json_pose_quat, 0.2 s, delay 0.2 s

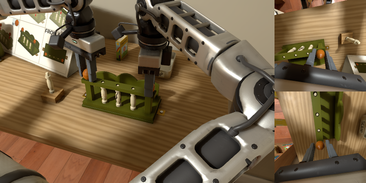R 450 -121 110, 0 0 -100, 94 34 0, 36. L 414 52 110, 0 0 -100, 19 98 0, 29. Base. Camera 24 -313 471, 68 37 -63, 49 -87 2
{"right": {"position": [0.450, -0.121, 0.110], "rotation": [0.000, 0.576, 0.817, -0.001], "gripper": 0.036}, "left": {"position": [0.414, 0.052, 0.110], "rotation": [0.001, -0.096, -0.995, 0.001], "gripper": 0.029}, "base": [0.000, 0.000, 0.000]}

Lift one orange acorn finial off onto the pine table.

{"right": {"position": [0.449, -0.121, 0.111], "rotation": [0.000, 0.892, 0.452, -0.001]}, "left": {"position": [0.413, 0.051, 0.110], "rotation": [0.000, 0.062, -0.998, 0.001], "gripper": 0.000}}
